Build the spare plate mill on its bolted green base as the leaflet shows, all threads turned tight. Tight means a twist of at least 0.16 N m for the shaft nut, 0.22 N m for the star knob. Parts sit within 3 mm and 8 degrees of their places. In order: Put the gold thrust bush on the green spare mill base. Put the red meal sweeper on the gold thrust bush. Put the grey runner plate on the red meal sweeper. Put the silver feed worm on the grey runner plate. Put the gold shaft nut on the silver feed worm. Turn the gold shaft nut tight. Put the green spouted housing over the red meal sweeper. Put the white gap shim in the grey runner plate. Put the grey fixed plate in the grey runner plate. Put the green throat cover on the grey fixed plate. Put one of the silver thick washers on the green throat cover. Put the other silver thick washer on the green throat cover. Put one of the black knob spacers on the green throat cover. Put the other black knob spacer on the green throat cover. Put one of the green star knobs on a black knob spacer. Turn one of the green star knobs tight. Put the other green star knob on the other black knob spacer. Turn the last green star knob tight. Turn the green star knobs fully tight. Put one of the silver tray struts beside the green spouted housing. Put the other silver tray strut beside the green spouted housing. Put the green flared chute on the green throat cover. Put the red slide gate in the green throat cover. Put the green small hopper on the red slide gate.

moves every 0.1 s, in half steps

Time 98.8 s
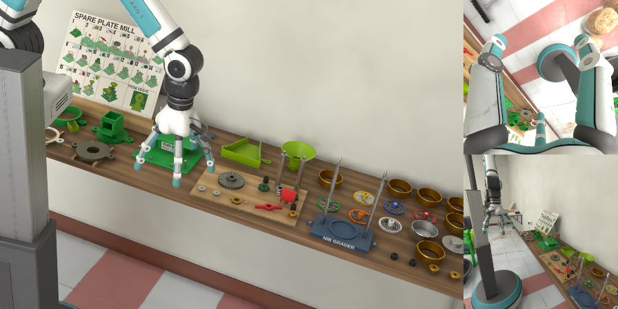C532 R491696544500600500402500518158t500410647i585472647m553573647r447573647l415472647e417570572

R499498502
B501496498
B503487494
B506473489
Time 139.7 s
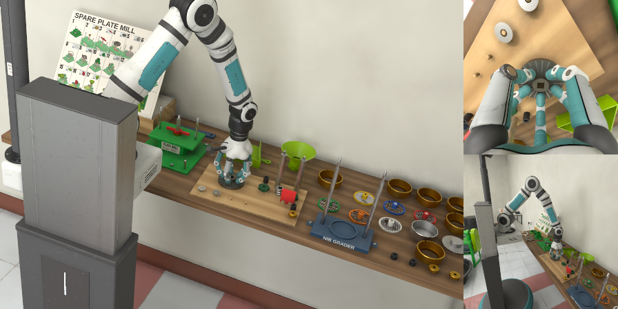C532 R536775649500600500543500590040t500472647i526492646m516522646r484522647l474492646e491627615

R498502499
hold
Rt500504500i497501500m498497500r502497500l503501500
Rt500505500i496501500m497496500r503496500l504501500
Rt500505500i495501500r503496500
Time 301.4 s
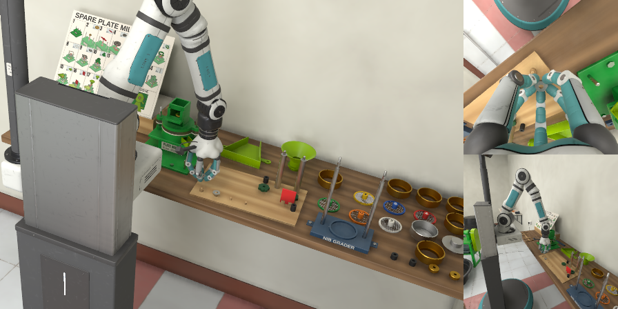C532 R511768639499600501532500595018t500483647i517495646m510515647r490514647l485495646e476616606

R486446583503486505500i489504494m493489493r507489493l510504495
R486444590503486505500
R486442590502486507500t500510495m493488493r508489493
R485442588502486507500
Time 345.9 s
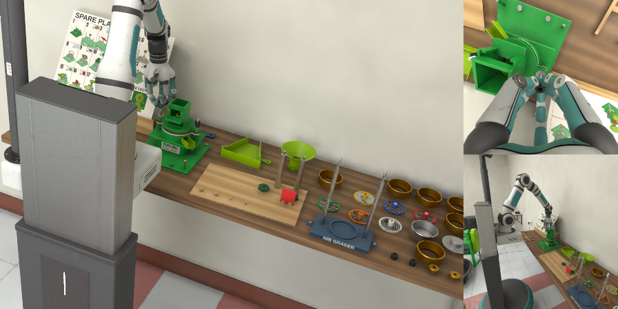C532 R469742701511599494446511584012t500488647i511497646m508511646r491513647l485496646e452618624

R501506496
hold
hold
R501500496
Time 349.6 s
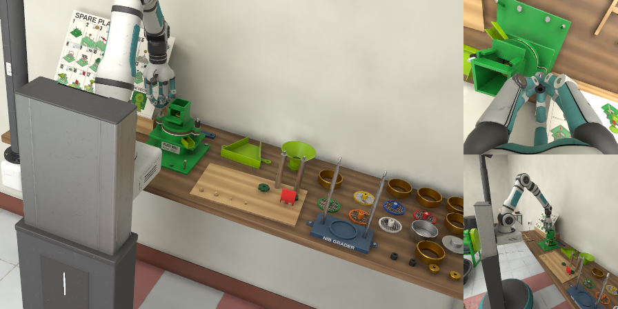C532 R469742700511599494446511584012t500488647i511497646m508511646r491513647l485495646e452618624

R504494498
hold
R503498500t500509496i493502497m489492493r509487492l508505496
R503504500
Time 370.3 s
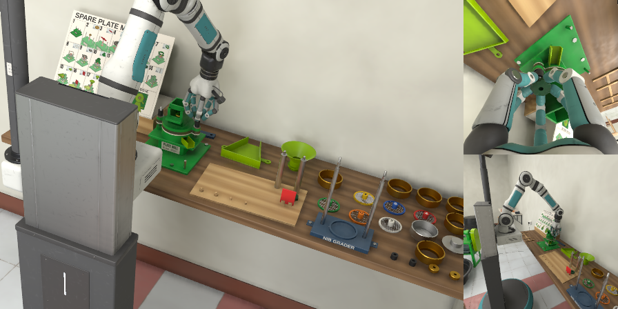C532 R503743688488599505407488536030t500479647i520493646m514519647r485520647l478493647e468618617

hold
hold
R495504496
R495498496
R495500496
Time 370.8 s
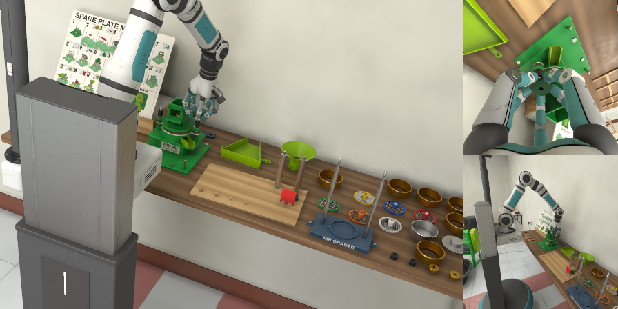C532 R503742688488599504407488536030t500479647i520493646m514519647r485519647l478493647e468617617

R495504493t499511495m487488492
R495506493t499511495
R497510495t499511495
Rt499511495
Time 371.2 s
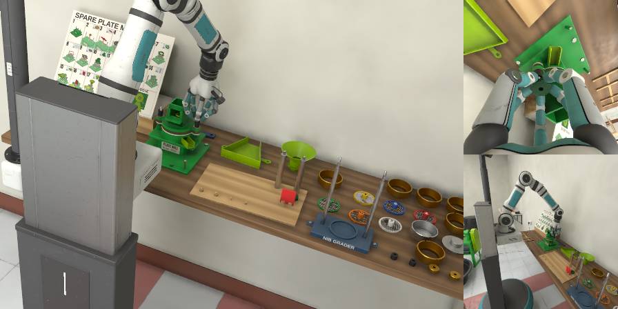C532 R503743688488599505407487536030t500479647i520493646m514519647r485520647l478493647e468617617

Rt499511495
Rt499511495
Rt499511495
Rt499511495l518505491
R497504495t499511495
R497498495t499511495
R498500493t499511495
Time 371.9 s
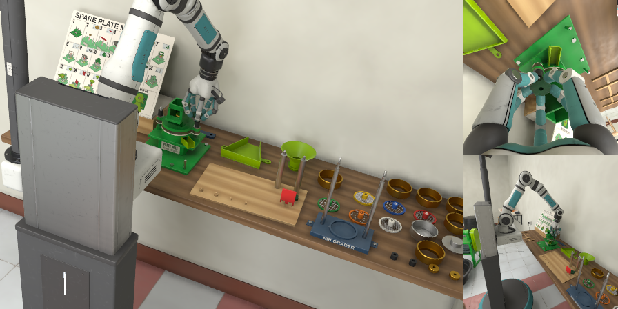C532 R503742688488599505407488536030t500479647i520493646m514519647r485519647l478493647e468617616

R500504494t499511495
R501506496t499511495m488487492
R501510496t499511495
Rt499511495i487503493
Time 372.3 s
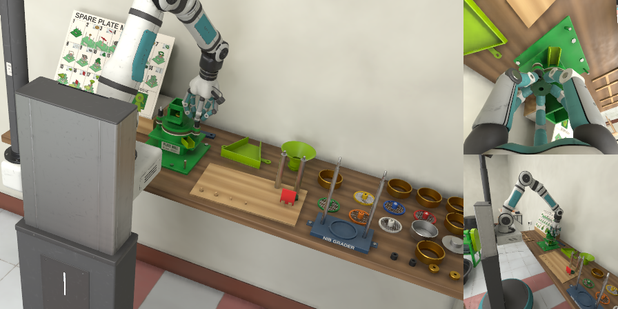C532 R503743687488599505407487536030t500479647i521494646m514520647r485520647l478494647e468617617

Rt499511495
Rt499511495
Rt499511495
Rt499511495
R501504496t499511495
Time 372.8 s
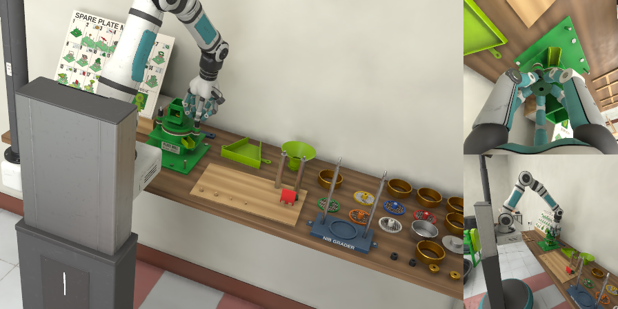C532 R503743687488599505407487536030t500479647i520494646m514520647r485520647l478494647e468617617

R501498496t499511495
R503500497t499511495
R504502498t499511494
R503506497t499511494
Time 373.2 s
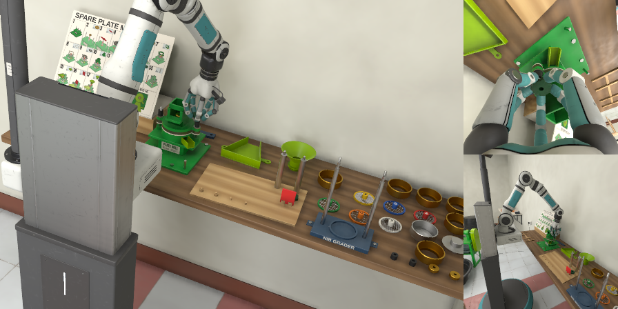C532 R503743687488599504407488536030t500479647i521493646m514520647r486520647l478494647e468617617

R503510497t499511494i487504493
Rt499510495m487487491
Rt499510495
Rt499510496m486487491l517503492
Rt499510496
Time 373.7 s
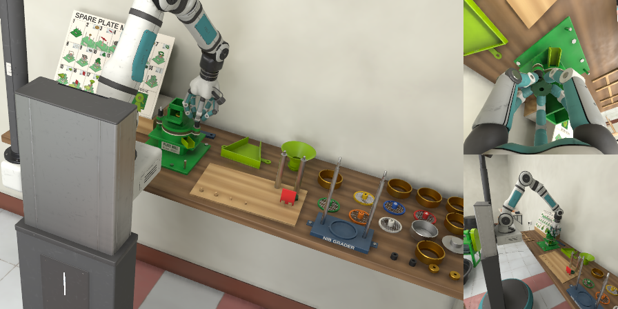C532 R503743687488599505407488536031t500480646i521494646m514520647r486521647l478494647e468617617

Rt499510496
R501502498t499510495
R501498498t499510495i487504494
R500500500t499510495
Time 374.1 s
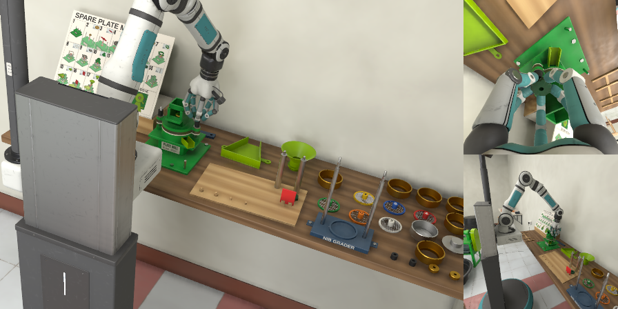C532 R503743687488599504407488536031t500479647i521494646m514520647r486520647l478494647e468617617

R499502502t499510495
R500506500t499510495
R500510500t499511495
Rt499510495
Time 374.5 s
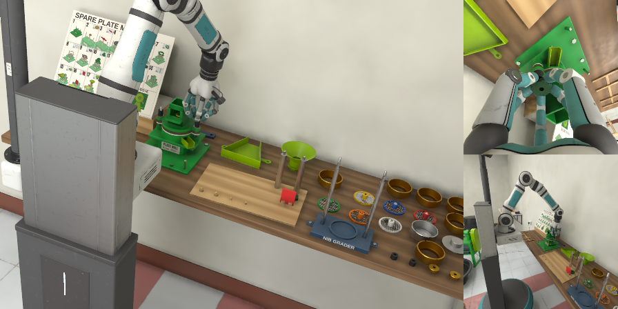C532 R503743687489599504407488536030t500479647i521494646m514520647r486520647l478494647e468618617

Rt499510495
Rt499510495
Rt499510495
Rt499510495
R500502500t499510496
R498498499t499510496l517504492
R500494500t499510495
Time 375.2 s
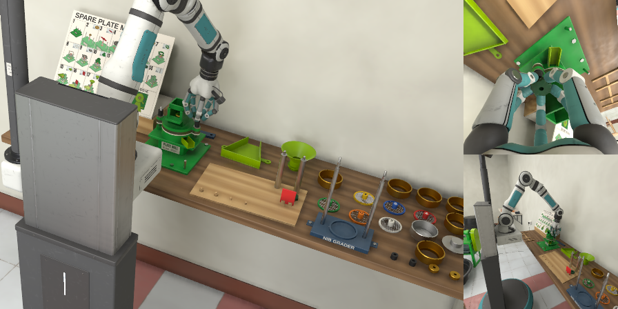C532 R503743687489599504407488536031t500479647i521494646m514520647r486520647l478493647e468617617

R500490500t499511495
R500490497t499511495m487487491
Rt499511495i487504493
Rt499511495
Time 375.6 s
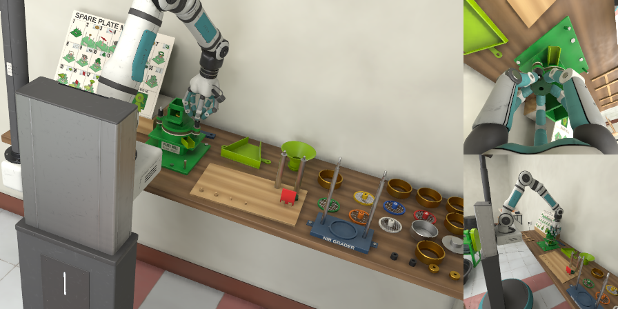C532 R503741687488599504407488536031t500479647i521494646m514520647r486520647l478493647e467617616

R501498498t499511495
Rt499511495
Rt499511494
R504502498t499511494
R508506499t499511495
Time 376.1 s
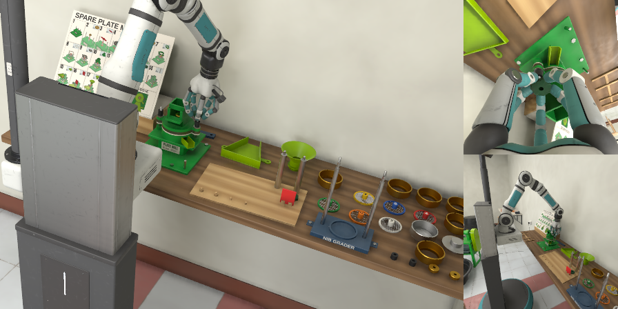C532 R503742688488599504407488536030t500479647i521494646m514520647r486520647l478493647e468617616

R508508499t499511495
R503506500t499511495l517505491
R499502502t499511495
R497502500t499511495r511486491
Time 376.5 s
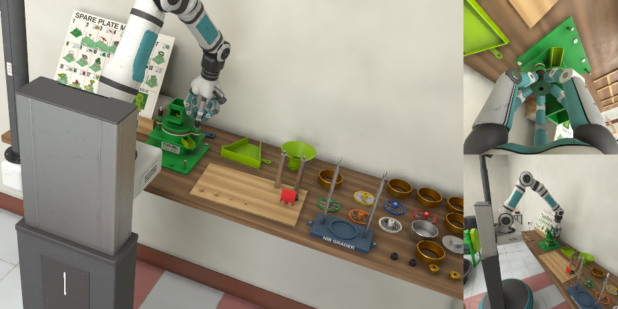C532 R504743688488599504407488536030t500479647i521494646m514520647r486520647l478493647e469618617

R498504499t499511495
R500504497t499511494
Rt499511494
Rt499511495
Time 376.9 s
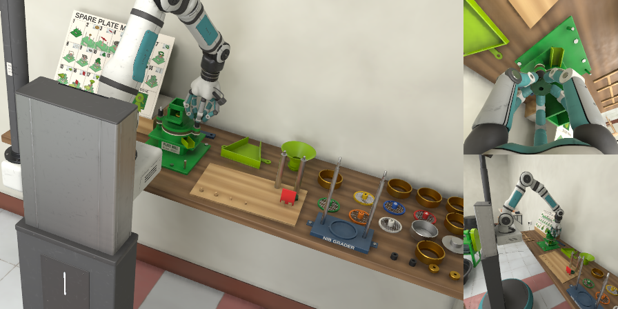C532 R504744688488599504407488536030t500479647i521494646m514520647r485520647l478493647e469618618

R500500497t499511495
Rt499511495
Rt499511495
R501500498502500501500t499511495
R501504498503500505500t499511495
R501504498505500510500t499506497i493502497m493493496r506493496l509503496
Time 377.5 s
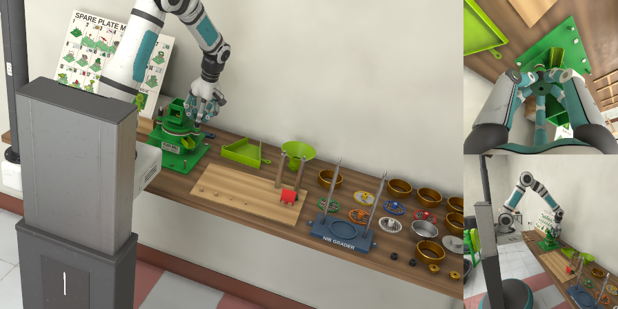C532 R504744688487599505408486535030t500479647i521494646m514520647r485520647l478493647e469618618

R497500500505500510500t500499500i499500500m500499500r500499500l500500501
R497500500502500507500i501500500m500501500r499500500l499500500
R497500500t500499500m500501500r500501500l499500500
R497494500500500500500i501500499r500501499
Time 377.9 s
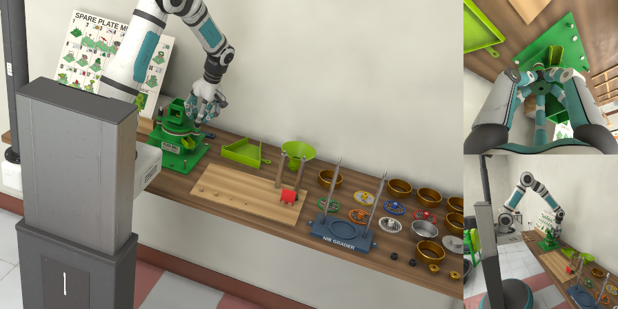C532 R504744688482598507408481535034t500477647i522493647m515521648r484521647l476493648e471619618

R497482500498500496500t500499500i501500500m500501500l499500500
R498474499498500493500t500496499i504499499m502504499r497504499l496498499
R498474499498500493500t500494499i506498500m503504499r497504500l495498499
R497482497i505498500m502502499l496498499
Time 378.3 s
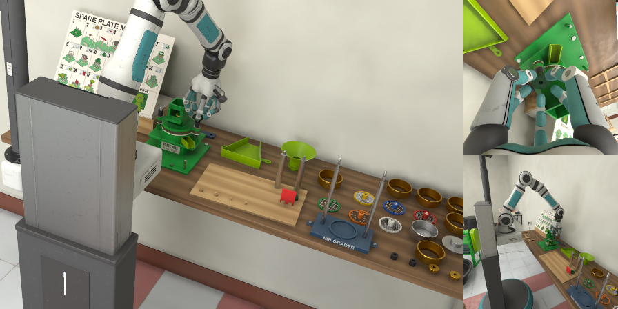C532 R503740688486599506408485536041t500473647i526492646m516523647r483524646l474492647e468617616

R498490499t500497500i502499501r500501501
hold
Rt500501500
Rr501499500
Ri498500500r501498500l501500500
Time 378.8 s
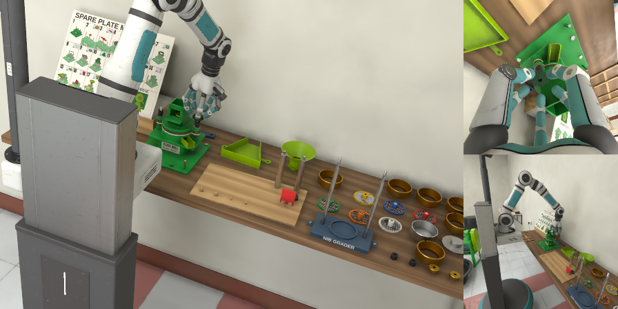C532 R503739689486599505408485536043t500471647i528491647m517524646r483524647l471491647e468617616

R500498497500500497500t500504500i495501500m498497500r503496500l504501500
R500498497498500493500t500507500i492503500m496494500r505493500l508503500
R500498497498500493500t500510500i490504500m494491500r506492500l510503500
R501498498498500493500t500511500i494502500m493490500r505493500l511504500
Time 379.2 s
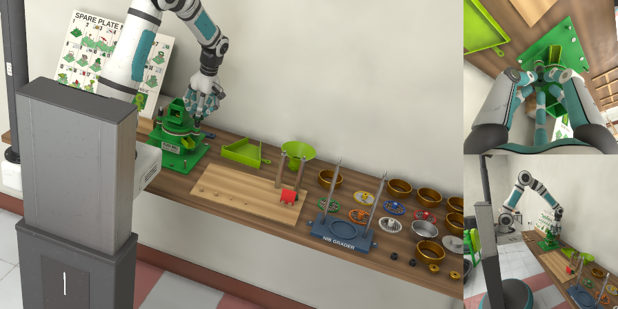C532 R503739688490599504407489536027t500479647i520494647m513518647r487518647l479493647e467617616

R501498498498500493500t500505500i494502500m497496500r504495500l505502500
R500496497497500495500t500505500i495501500m497496500r503496500l505502500
R500496497497500495500t500504498i493502497m497495497r504494497l506502497
R501498498498498493500t500501500i498501499m499499500r501498499l502500500
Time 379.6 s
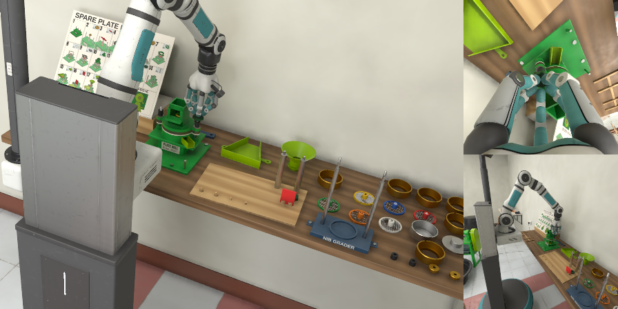C532 R503739688495600502407495536013t500486646i513495646m509512646r492512646l486496646e466616616

R501500498501466496500t500501500m499499500l501500500
R498500499503424497500t500499501
R500502497504400498500
R500502497504396498500
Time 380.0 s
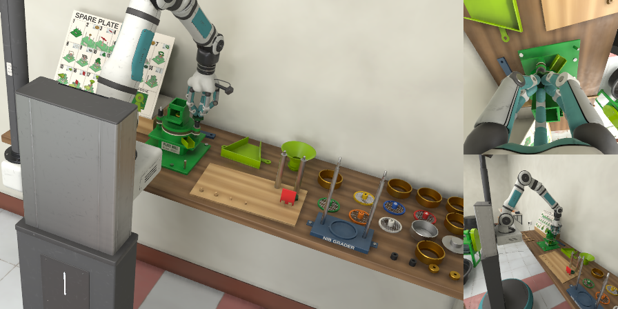C532 R503740688496600501402497481014t500485647i514496646m509512646r491512646l486495647e465616616

R500502497504396498500
R500502497504398498500
R500510497503430500500
R500520497
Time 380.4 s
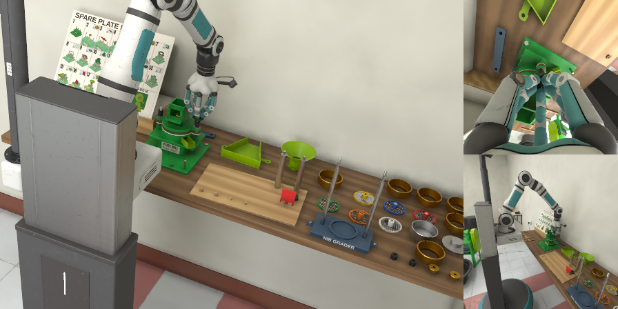C532 R503741688496600501429498430013t500486646i514496646m509512646r491512646l486495647e466617617

R501520498500504500500
R500520497499522502500i500499501
R500522497497554503500
R500522497497588503500
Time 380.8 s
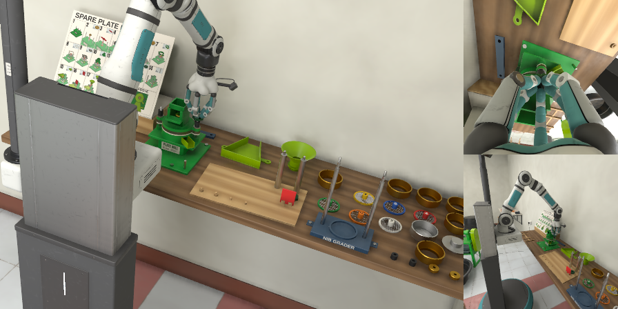C532 R504741688497600502413498451013t500486646i514496646m509512646r491512646l486496646e466617617

R500522497495606503500m500500501
R500522497495610503500i501498501
R500522497495612503500t500498502i501498502
R500522497496612505500t500497502l500497501
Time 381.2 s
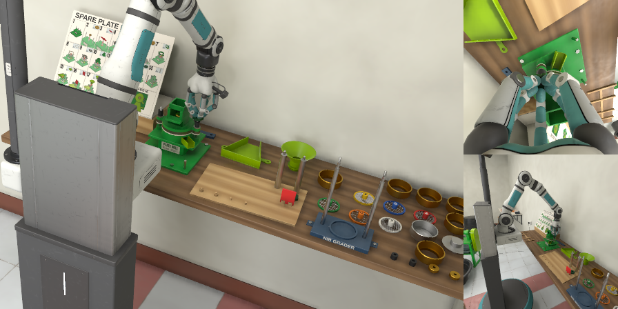C532 R504741688497600502404497527013t500487646i513496646m510511646r491512646l486497646e466617617

R498522499496612505500i502498502m499501501
R498522499495610503500t500496502l499497501
R498522499495610503500l499496501
R498522499497612503500t500495502l498496501
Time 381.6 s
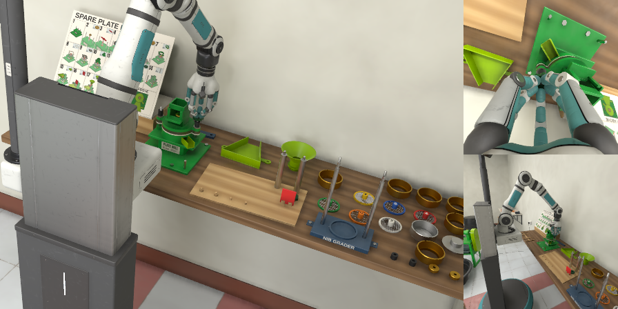C532 R504741688497600501452497588012t500486646i514494646m509510647r491512646l487496646e466617617

R498522499497612503500m498503501
R498522499496612505500t500495503
R498522499496612505500i502500502r500501501l497497502
R498522499496612502500i503501502m499504501
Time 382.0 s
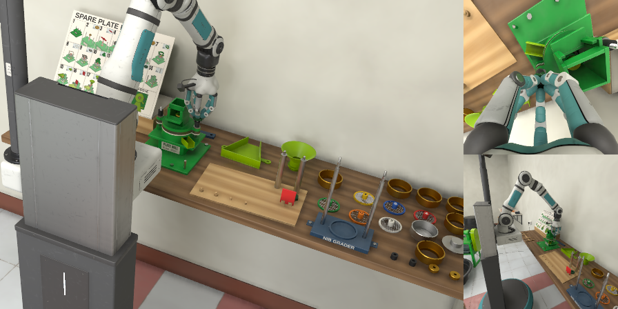C532 R503741688496600501530500596012t500486646i513494647m508510646r491511646l487495646e466617617

R500522500496612502500l497498502
R500522500497610503500
R501522498497610503500i503502501m501504501l496499502
R500522500496612502500r500503501
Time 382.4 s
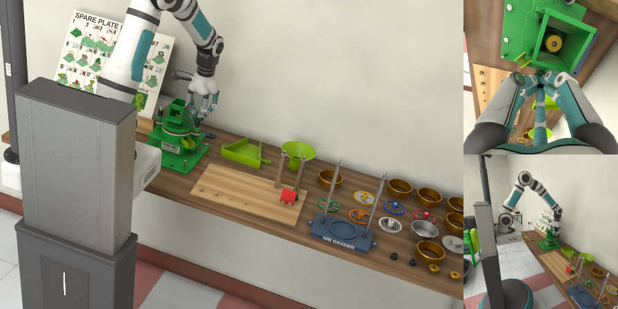C532 R503741688496600502589503546012t500485647i513493647m507512646r491510646l487494646e466617617

R500522500496612502500i504503501
R500522500496612502500m502504502r500504502l496500503
R503522500496612502500i504504501
R503522500496612502500m503503502l495500502
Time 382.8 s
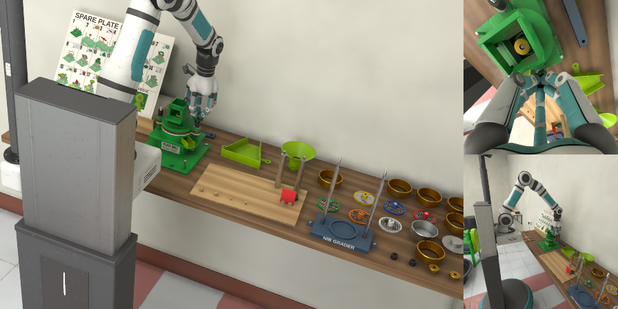C532 R503741688496600501595504468012t500485647i514495646m507512646r491510646l487494646e466617617

R503522500496612502500t500496502l495500502
R503522500496612502500i504503502r500505503
R503522500496612502500m504504503l495501503
R503522500495610503500r500506503
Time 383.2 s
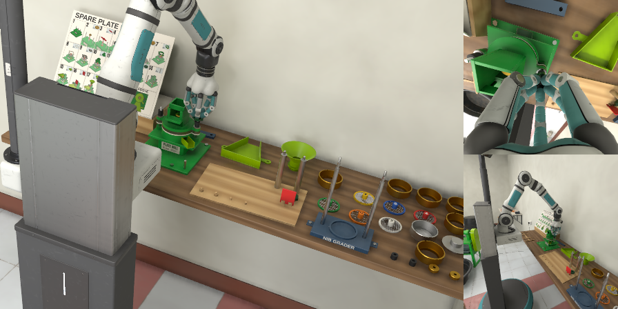C532 R503741688496600502543503410013t500485647i513496646m507512646r491511646l486495647e466617617

R503522500495610503500
R503522497495612503500i505502502m504503503
R503522497496600502500i506502502m505503503
R503520497496560502500l496498501
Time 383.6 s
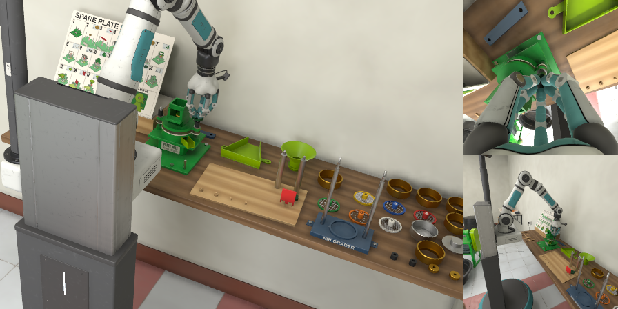C532 R503741689496600502473501404013t500485647i514497646m507513646r492512647l485497647e466617617

R503516497
R503506497m506503502
R502498494i505500503m506503503l497498501
R501496496t500497501i504499502r499504501l498498501
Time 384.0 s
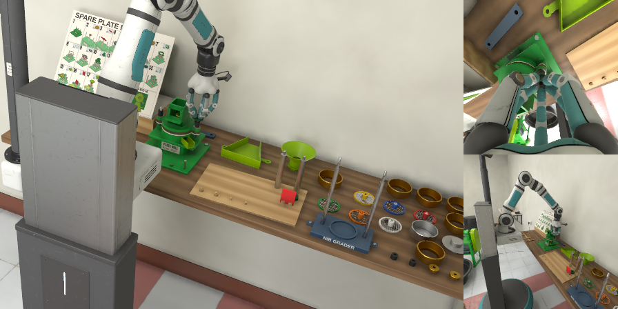C532 R503741688495600501470500405020t500482649i517498648m511514648r491515648l482495648e466617617

Rt500502499m503502502r499501500l501499500
Rt500503498i502498500r500497498l503501498
Ri499498499m499499499
R500500497501488498500m497498498r500497499
